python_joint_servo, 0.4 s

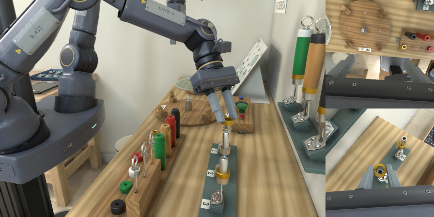R joints -36 59 -15 64 -45 66 96, 630 -55 174, 38 -45 -81, -77 -64 0, 28. L joints -11 9 -11 86 -18 85 2, 428 295 321, 0 0 -100, 0 -100 0, 110. Torso joints 506. Base. Camera 637 -640 421, -26 89 -37, 96 27 -3
right.servo_j([-0.635, 1.033, -0.262, 1.114, -0.778, 1.153, 1.678])
right.gripper.move(0.028)
left.servo_j([-0.193, 0.164, -0.185, 1.502, -0.320, 1.485, 0.039])
left.gripper.move(0.110)
torso.move(0.506)
base.move(0.000, 0.000, 0.000)

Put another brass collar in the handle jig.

right.servo_j([-0.630, 1.064, -0.270, 1.132, -0.784, 1.113, 1.711])
right.gripper.move(0.000)
